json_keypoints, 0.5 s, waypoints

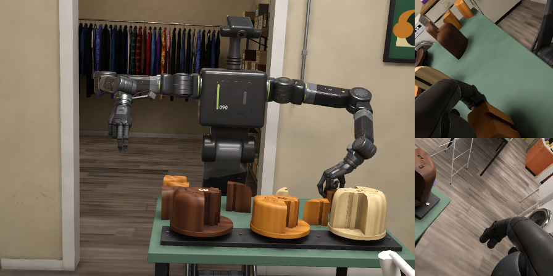R 418 -418 264, 0 0 -100, 100 0 0, 70, tips 15 4 125, 24 89 126, 7 89 125, -9 40 66, -22 39 60. L 313 384 73, 0 0 -100, 3 100 0, 47, tips 15 -15 125, 24 -78 126, 6 -77 125, -10 -40 66, -21 -39 60. Base. Camera 2022 -219 623, -98 6 -20, 5 100 5
{"right": {"points": [418.1, -418.0, 383.7, 372.8, -418.1, 263.8, 462.5, -418.4, 263.5], "thumb": [14.8, 4.2, 124.6], "index": [24.1, 89.1, 125.6], "middle": [6.8, 88.7, 125.1], "ring": [-9.5, 40.2, 66.0], "little": [-21.7, 38.9, 59.8]}, "left": {"points": [312.7, 383.7, 193.0, 313.9, 416.9, 72.9, 311.8, 350.1, 73.0], "thumb": [15.3, -15.3, 124.6], "index": [23.8, -77.5, 125.6], "middle": [6.1, -76.8, 125.2], "ring": [-9.8, -40.3, 66.0], "little": [-21.3, -39.2, 59.6]}, "base": [0.0, 0.0, 0.000]}

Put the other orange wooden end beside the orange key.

{"right": {"points": [418.2, -417.9, 383.8, 372.8, -417.8, 264.0, 462.6, -418.2, 263.6], "thumb": [14.8, 4.5, 124.6], "index": [24.1, 88.9, 125.7], "ring": [-9.6, 39.5, 65.4], "little": [-21.5, 38.9, 59.9]}, "left": {"points": [312.9, 383.8, 193.2, 313.9, 407.2, 73.2, 312.4, 360.3, 73.2], "thumb": [18.1, -48.9, 115.6], "index": [22.1, -59.5, 121.9], "middle": [6.1, -60.1, 120.2], "ring": [-9.8, -40.3, 63.0], "little": [-21.3, -39.2, 56.7]}, "base": [0.1, -0.1, 0.000]}
